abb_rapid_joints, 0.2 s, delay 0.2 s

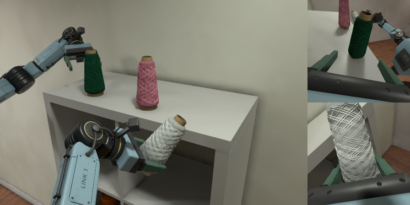R joints 50 83 -24 134 56 -80 -110, 441 -395 317, 83 -16 -53, -31 -93 -20, 79. L joints 102 22 -53 42 -50 104 122, 523 117 472, -19 -87 -46, -97 23 -2, 110. Torso joints 517. Camera 61 -820 701, 62 69 -37, 74 -67 0
T_ROB_R: MoveAbsJ [50.4,83.4,-24.0,134.1,56.4,-80.0,-109.8], vmax, fine, tool0;
T_ROB_R: g_MoveTo 79.4;
T_ROB_L: MoveAbsJ [102.3,22.0,-52.5,41.9,-50.0,103.5,122.2], vmax, fine, tool0;
T_ROB_L: g_MoveTo 109.7;
Set_torso [517.1];

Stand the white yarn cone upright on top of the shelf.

T_ROB_R: MoveAbsJ [56.9,77.5,-21.5,127.5,51.3,-73.2,-123.0], vmax, fine, tool0;
T_ROB_R: g_MoveTo 75.9;
